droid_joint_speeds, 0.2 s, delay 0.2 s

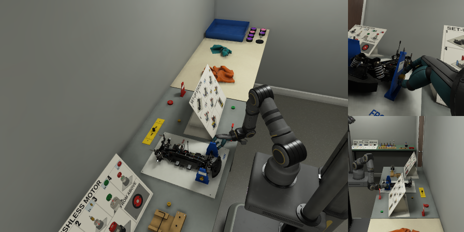R joints 45 52 -8 122 -83 -81 43, 392 -106 47, 37 64 -67, 88 0 48, 4, tips 14 28 104, 17 53 105, 6 37 60. Torso joints 583. Base. Camera 230 706 1066, 32 -66 -68, -92 -38 -6

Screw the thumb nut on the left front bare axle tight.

[-1.02, 0.11, -0.57, -0.90, -1.81, 0.19, 3.16, 1.00, 0.000, 0.000, 0.000, 0.000, 0.000, 0.000, 0.000, 0.000, -0.007, 0.000, 0.000, 0.000, 0.00]
